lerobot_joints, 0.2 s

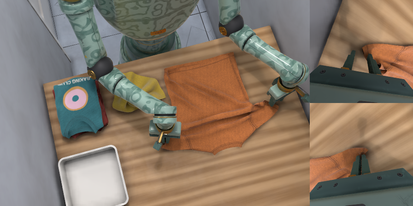R joints 38 3 -40 78 47 -112 94, 527 -75 27, 26 -5 -96, -34 -94 -5, 4. L joints 27 3 26 87 41 -120 31, 492 390 23, 21 -4 -98, 25 -96 9, 36. Torso joints 367. Base. Camera 697 -149 1302, -24 6 -97, 26 96 -1
{"right_j1.pos": 38.0, "right_j2.pos": 2.7, "right_j3.pos": -39.7, "right_j4.pos": 78.0, "right_j5.pos": 47.3, "right_j6.pos": -111.6, "right_j7.pos": 94.4, "right_grip.pos": 4, "left_j1.pos": 27.2, "left_j2.pos": 2.9, "left_j3.pos": 25.9, "left_j4.pos": 86.7, "left_j5.pos": 41.4, "left_j6.pos": -120.0, "left_j7.pos": 30.5, "left_grip.pos": 33, "t1.pos": 367.5, "forward.pos": 0.0, "left.pos": 0.0, "turn_left.pos": 0.0}

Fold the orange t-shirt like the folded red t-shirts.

{"right_j1.pos": 38.5, "right_j2.pos": 3.6, "right_j3.pos": -40.5, "right_j4.pos": 78.3, "right_j5.pos": 48.4, "right_j6.pos": -111.6, "right_j7.pos": 94.9, "right_grip.pos": 6, "left_j1.pos": 26.3, "left_j2.pos": 3.1, "left_j3.pos": 26.9, "left_j4.pos": 87.9, "left_j5.pos": 42.2, "left_j6.pos": -120.9, "left_j7.pos": 30.1, "left_grip.pos": 33, "t1.pos": 367.2, "forward.pos": 0.0, "left.pos": 0.1, "turn_left.pos": 0.0}
